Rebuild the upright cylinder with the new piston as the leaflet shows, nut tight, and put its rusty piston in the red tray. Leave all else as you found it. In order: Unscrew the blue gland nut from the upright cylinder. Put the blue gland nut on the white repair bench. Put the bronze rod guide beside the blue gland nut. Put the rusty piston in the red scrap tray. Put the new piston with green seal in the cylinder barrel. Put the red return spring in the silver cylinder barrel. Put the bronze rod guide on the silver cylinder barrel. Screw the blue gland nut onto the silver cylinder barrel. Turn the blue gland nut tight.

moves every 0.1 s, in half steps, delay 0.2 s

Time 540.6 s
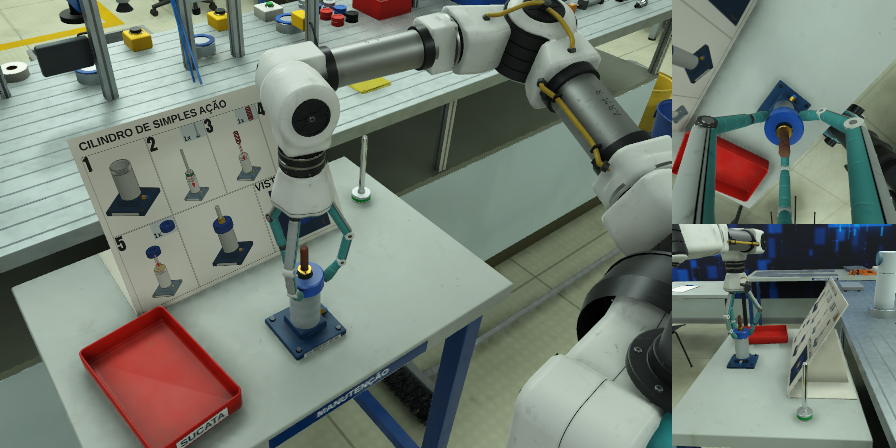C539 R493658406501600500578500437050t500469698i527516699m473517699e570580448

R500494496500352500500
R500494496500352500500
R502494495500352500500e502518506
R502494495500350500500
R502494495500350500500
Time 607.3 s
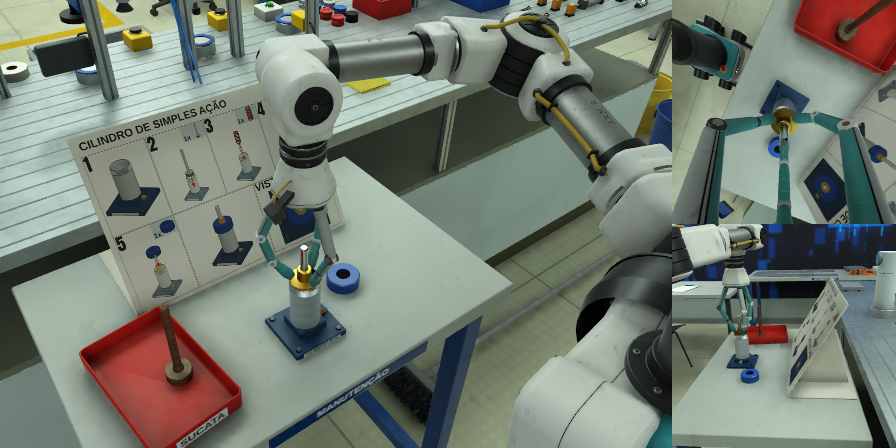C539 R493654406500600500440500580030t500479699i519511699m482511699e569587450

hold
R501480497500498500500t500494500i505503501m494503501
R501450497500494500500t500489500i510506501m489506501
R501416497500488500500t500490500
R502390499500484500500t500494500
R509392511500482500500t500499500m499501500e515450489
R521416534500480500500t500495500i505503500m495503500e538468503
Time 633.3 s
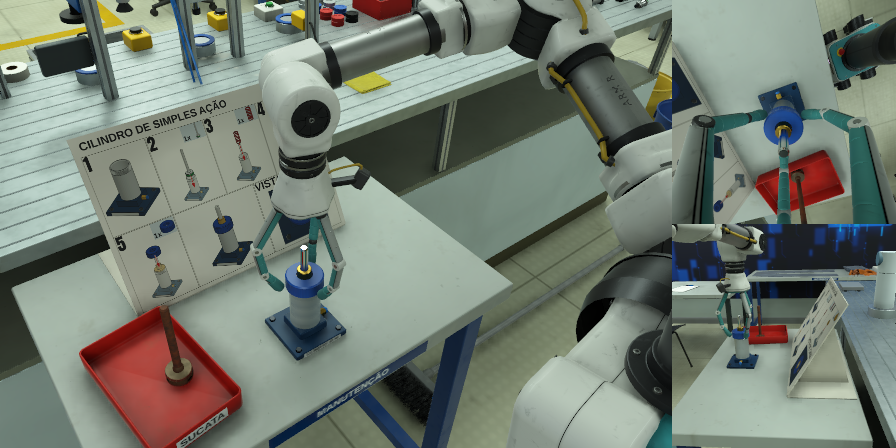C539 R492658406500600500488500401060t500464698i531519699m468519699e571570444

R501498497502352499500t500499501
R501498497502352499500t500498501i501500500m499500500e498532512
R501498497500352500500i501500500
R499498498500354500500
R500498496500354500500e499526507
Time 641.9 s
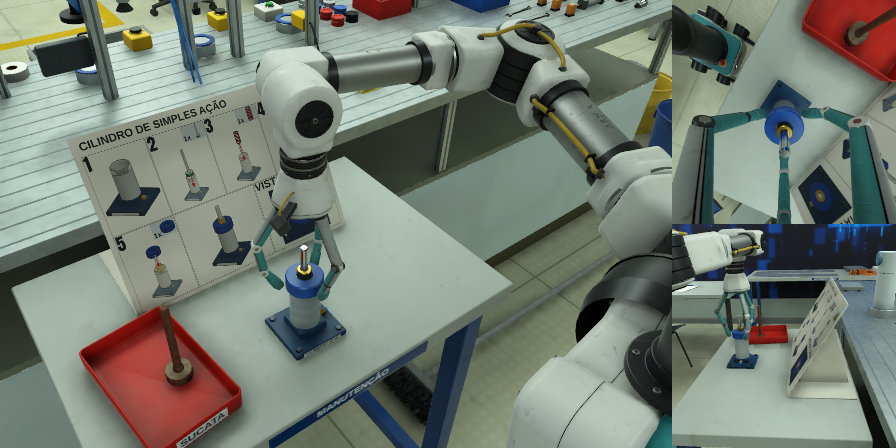C539 R493658406500600500426500567063t500462699i533519700m467519700e569590450

R501498497500398500500t500505500i495497500m504497500
R501498497500440500500m504497500
Rt500505500i495497500m505497500
R498498496500496500500t500501500i498499499m502500499
R498498496502538499500t500517496i478487493m522488494
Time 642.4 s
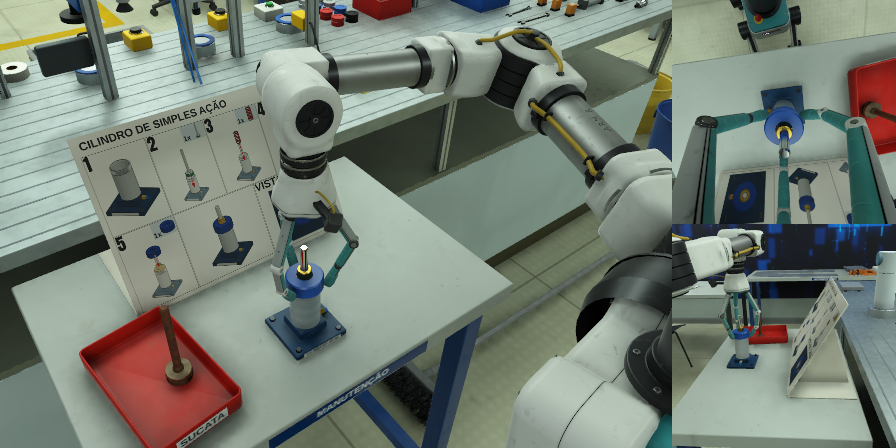C539 R492658406500600500400500499056t500466699i529517700m470517700e569592451

R498498496500582500500t500534489i458475482m542476483
R501498497500614500500t500545482i445468471m555468472
R501498497500630500500e506486499
R499496498500636500500m553467472
R499496498500638500500t500542484m552465472
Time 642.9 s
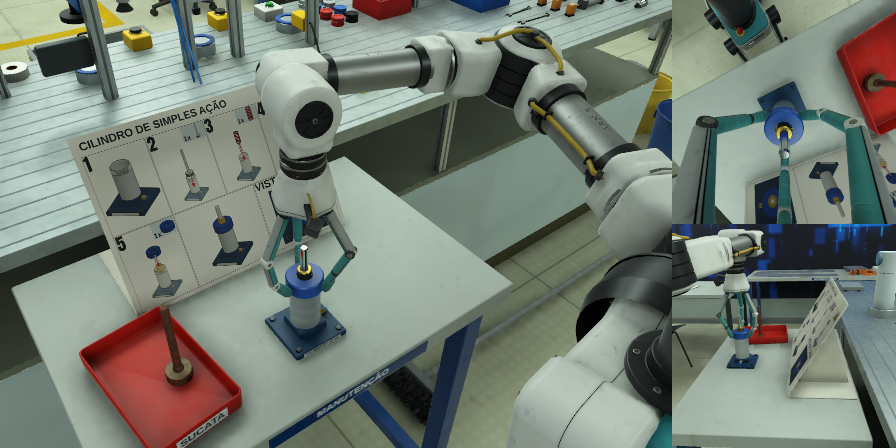C539 R493658406500600500408500540050t500469698i527515699m473518699e569592451

R499496498500640500500i445470472
R499496498500640500500e506480498
R499496498500640500500
R501496497500640500500
R501498497500640500500
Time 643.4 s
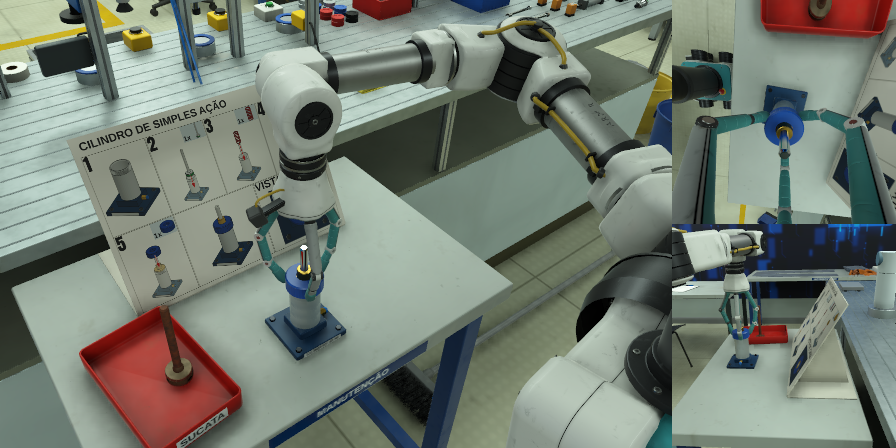C539 R492658406500600500480500598050t500469698i527516699m473517699e569589450

R501498497498638501500e508484499
R501498497500638500500
R501498497500638500500
R501498497500640500500
R501498497501640502500m552464472e508480499
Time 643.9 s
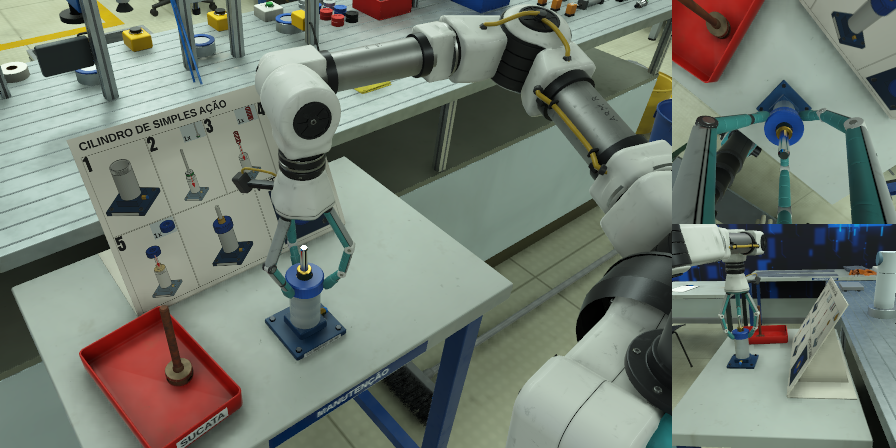C539 R492658406500600500569500572050t500469698i527516699m473517699e570584449

R501498497501640502500
R500498496501638502500
R500498496500638500500e507476495
R500498496500638500500
R500498496501640502500
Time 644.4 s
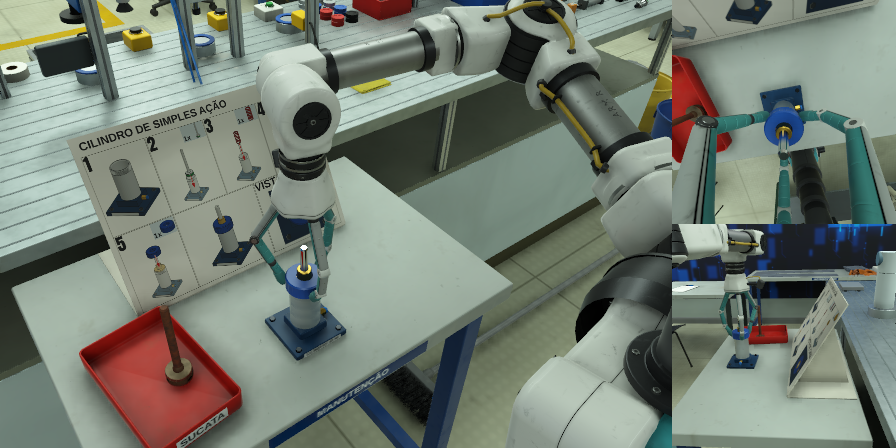C539 R492658406500600500599500484050t500469698i526516699m472517699e570580448

R500498496501640502500
R500498496501640502500e508472492
R500498496500640500500
R498498496500638500500
R498498496500632500500
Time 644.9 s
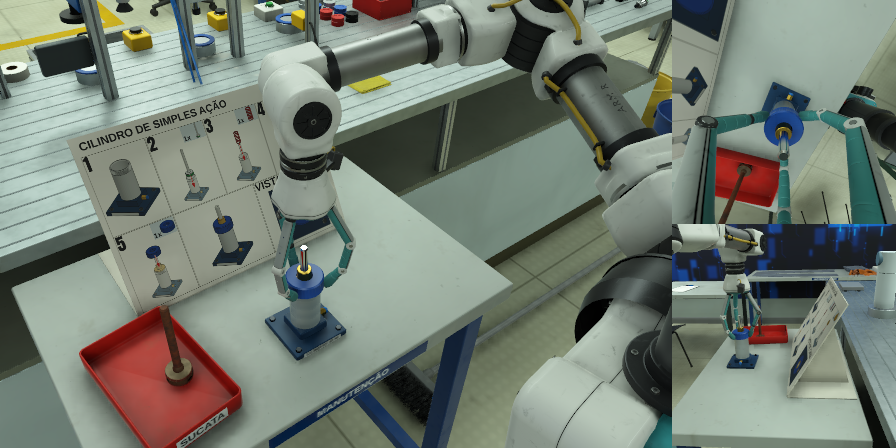C539 R493658406500600500543500410050t500469698i526516699m472517699e571575446

R498498496500596500500
R500498496502556499500i443473472m549461472
Ri440479471m545457472
Ri439482472m543454472
R502498495500506500500i438483471
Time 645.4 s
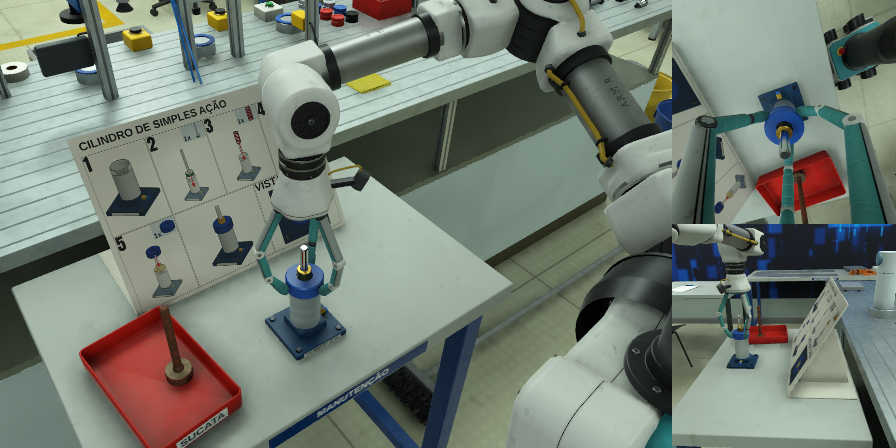C539 R492658406500600500476500403050t500469698i531509699m478522699e571571445

hold
Ri437483471
hold
R500498496500518500500i437484471m546458471
R500498496500544500500
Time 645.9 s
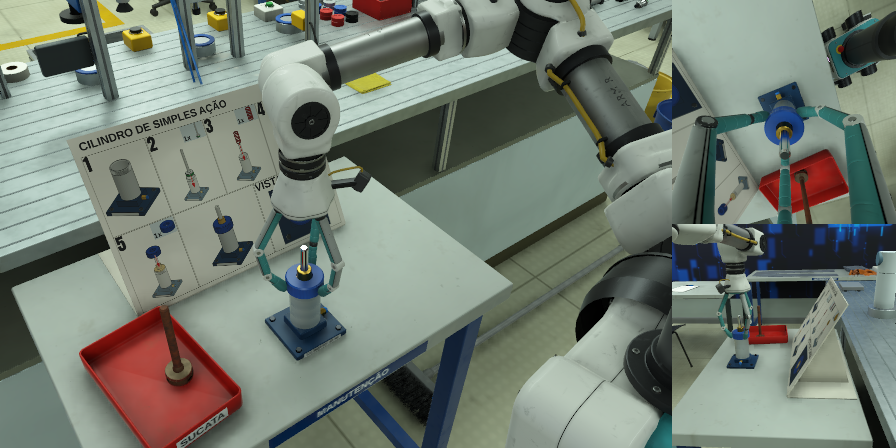C539 R492658406500600500474500403050t500469698i530510699m474517699e571570444

R500498496500552500500i437485471m546457471e504484494
R500498496502542499500i436486471
hold
Ri435488471
R499498494500508500500
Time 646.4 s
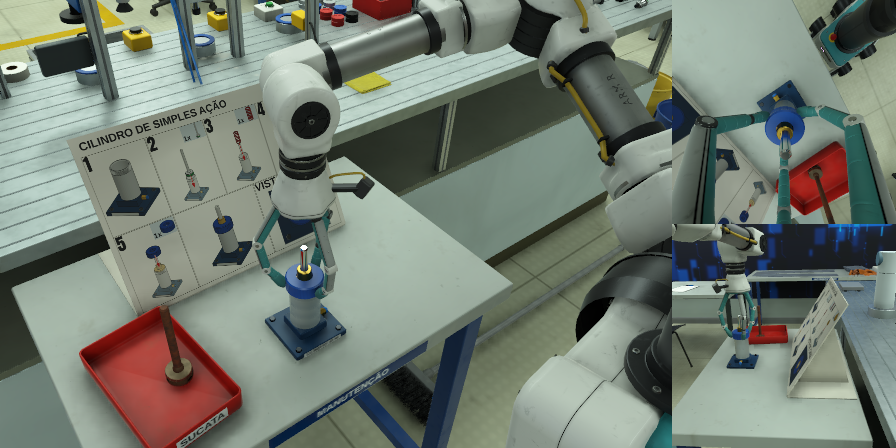C539 R492658406500600500454500411050t500469698i531510699m473516699e571568444

Rt501541485i434489470
Rt501532490i446486479m540472482
Rt500511497i482496496m513488496
Rt500499500i500501500m499500500
Rt500499500i501501500
R502496495t500499500i501502500m498500500
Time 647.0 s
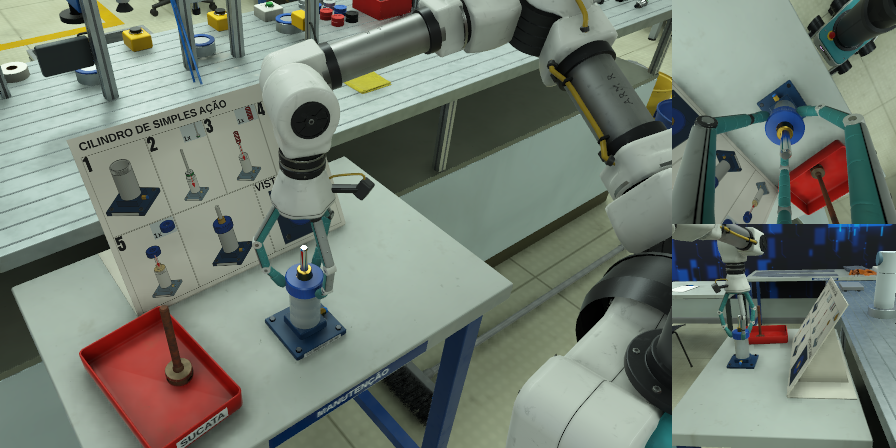C539 R492658406500600500453500412052t500468698i532510699m473517699e571568443

Rt500499500i501502500m498500500
R501498497t500497500i503504500m495502500
Rt500495501i502506500m494503500
R499498498t500495501i501506500m496502500
Rt500498501i500504500m499501500
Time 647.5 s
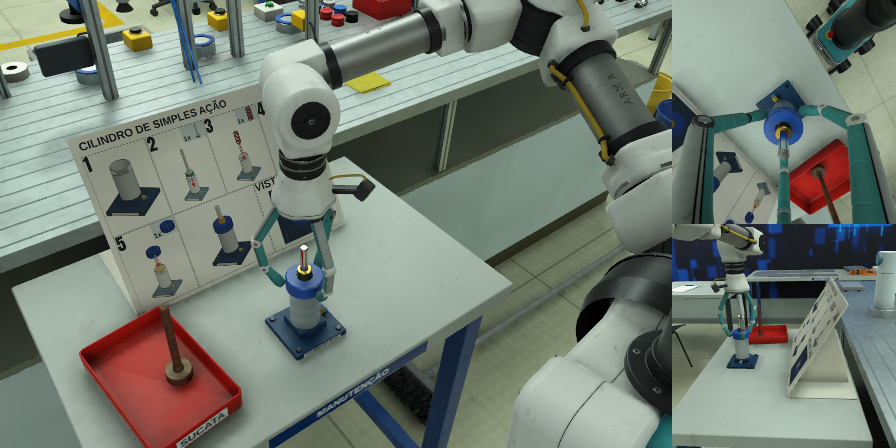C539 R493658406500600500451500413061t500464698i535513699m468518699e571568443

Ri499503500
hold
R501494497t500497500i503503500m497501500
R501470497t500491500i508505500m492504500
R501440497t500486500i512507500m488507500
R498408496
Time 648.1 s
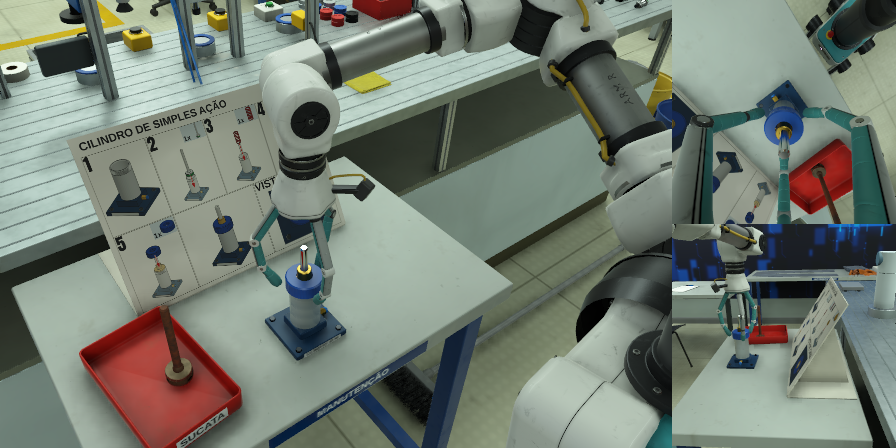C539 R493658406500600500451500413070t500459699i536520699m464521699e571568443

R500386496
R500376496
R500374496
R500388496
R500410496
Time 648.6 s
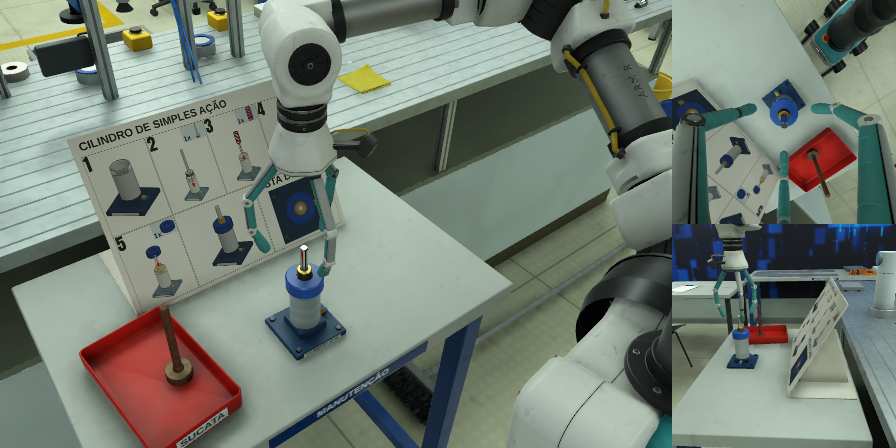C539 R492639406500600500451500413094t500446699i546527699m454527699e574561441

R501440497
R501466497
hold
hold
hold
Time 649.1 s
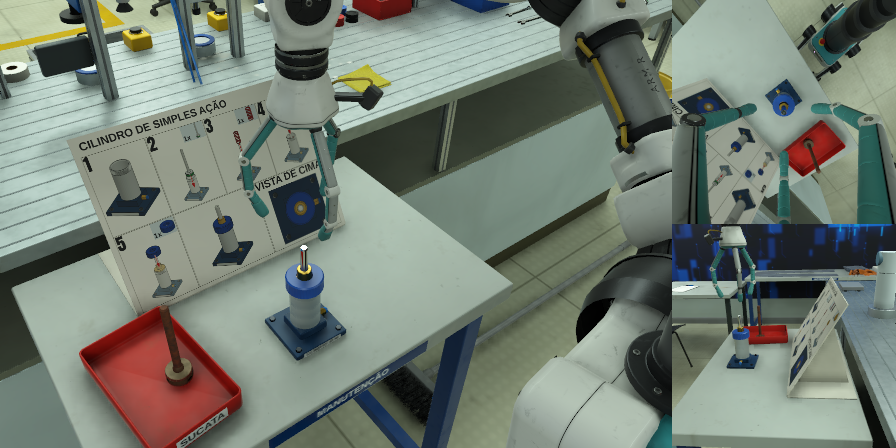C539 R493624406500600500451500413094t500446699i546527699m454527699e576555438

hold
hold
hold
hold
hold
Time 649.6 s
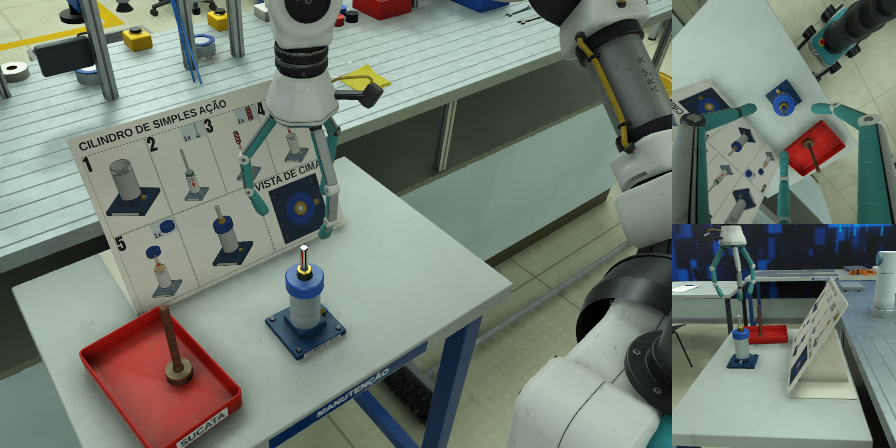C539 R493624406500600500451500413094t500446699i546527699m454527699e576555437

hold
hold
hold
hold
hold
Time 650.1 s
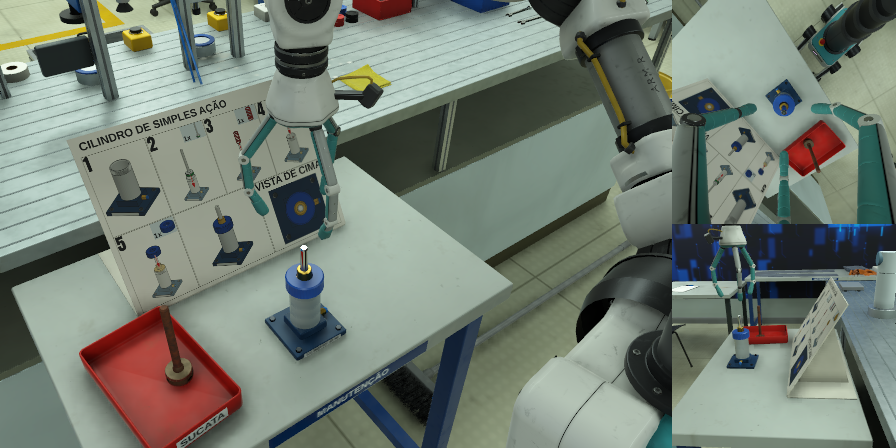C539 R493624406500600500451500413094t500446699i546527699m454527699e576555437

done
